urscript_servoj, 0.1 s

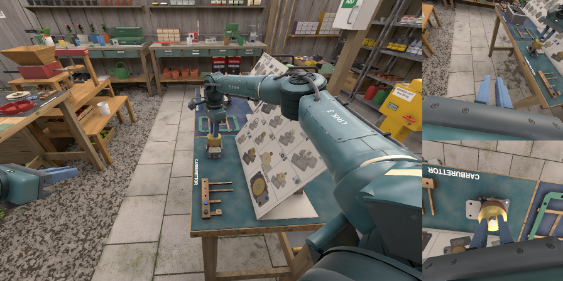R joints 95 34 -110 49 -76 80 -72, 611 -338 105, 0 0 -100, 100 -9 0, 21. L joints 44 47 -38 115 -117 59 5, 531 127 192, 58 -58 -57, -71 -71 0, 12. Torso joints 435. Base. Camera 105 -42 513, 69 -39 -61, -49 -87 0
servoj([1.6498, 0.5879, -1.9144, 0.8486, -1.3244, 1.3914, -1.2553]) # right
rq_move(207) # right
servoj([0.7633, 0.8133, -0.6688, 2.0049, -2.0451, 1.0290, 0.0802]) # left
rq_move(227) # left
set_torso([0.435])
set_base([0.000, 0.000, 0.0000])

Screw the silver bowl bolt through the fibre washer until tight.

servoj([1.6499, 0.5881, -1.9144, 0.8484, -1.3245, 1.3914, -1.2564]) # right
rq_move(253) # right
set_base([0.000, 0.000, -0.0002])
